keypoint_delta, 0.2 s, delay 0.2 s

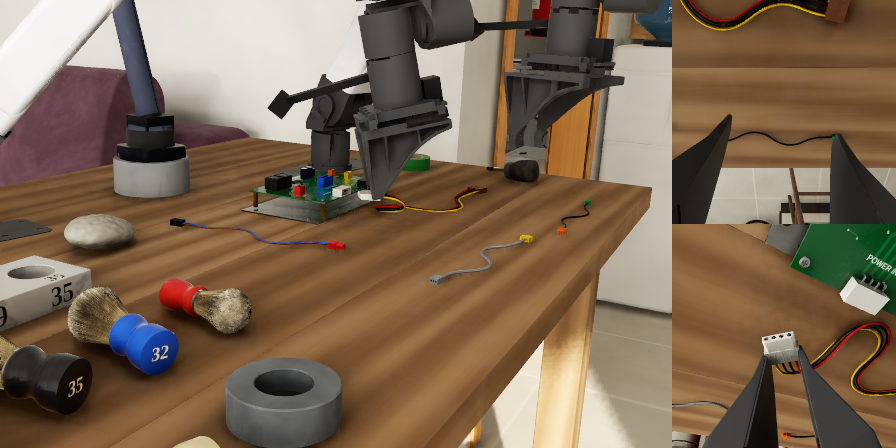R 51 194 886, 22 98 2, -13 0 99, 21. L 251 129 1003, -2 100 1, 66 1 75, 75. Camera 239, 1 26 97, 100 -3 0

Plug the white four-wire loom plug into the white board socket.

R502506525491499493510499474
